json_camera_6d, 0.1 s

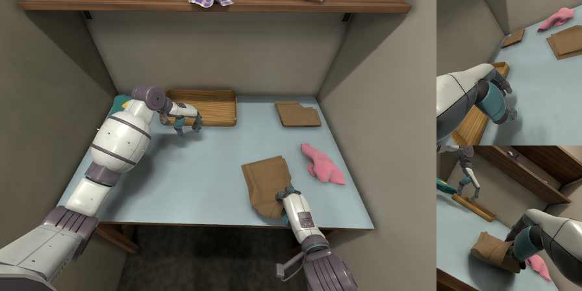R 210 187 652, -3 5 100, -4 -100 5, 0, tips 21 46 153, 29 67 155, 6 66 155. L -126 -62 857, 0 63 77, -79 48 -39, 45, tips 21 -26 153, 30 -91 155, 6 -91 155. Base. Camera 1529, 0 -63 -78
{"right": {"position": [0.210, 0.187, 0.652], "rotation": [-0.999, 0.035, -0.030, -0.036, -0.998, 0.052], "gripper": 0.000, "thumb": [0.021, 0.046, 0.153], "index": [0.029, 0.067, 0.155], "middle": [0.006, 0.066, 0.155]}, "left": {"position": [-0.126, -0.062, 0.857], "rotation": [0.618, 0.609, -0.497, -0.786, 0.479, -0.390], "gripper": 0.045, "thumb": [0.021, -0.026, 0.153], "index": [0.030, -0.091, 0.155], "middle": [0.006, -0.091, 0.155]}, "base": [0.000, 0.000, 0.000]}

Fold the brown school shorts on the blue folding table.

{"right": {"position": [0.208, 0.166, 0.651], "rotation": [-0.999, 0.033, -0.021, -0.035, -0.988, 0.148], "gripper": 0.000, "thumb": [0.024, 0.069, 0.144], "index": [0.029, 0.051, 0.148], "middle": [0.006, 0.058, 0.151]}, "left": {"position": [-0.126, -0.061, 0.857], "rotation": [0.618, 0.608, -0.498, -0.786, 0.479, -0.390], "gripper": 0.045, "thumb": [0.021, -0.026, 0.153], "index": [0.030, -0.090, 0.155], "middle": [0.006, -0.091, 0.155]}, "base": [0.000, 0.000, 0.000]}
